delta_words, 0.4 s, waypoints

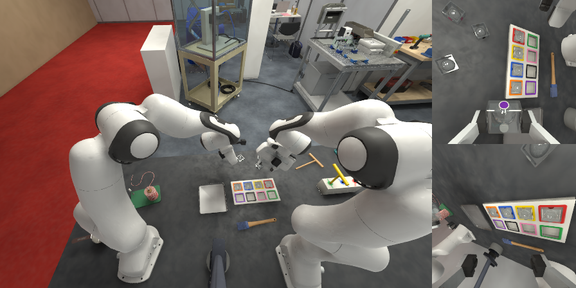R 272 752 492, -52 81 -27, 85 47 -24, 70. L 98 759 542, 47 84 -28, 15 -39 -91, 39. Camera 1730, 0 76 65, 100 0 0

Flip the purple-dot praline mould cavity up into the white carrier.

R left 47 up 81 away 36 cw 11 tipleft 23 L right 9 up 85 away 9 tipaway 2 ccw 8 tipright 25 close 10
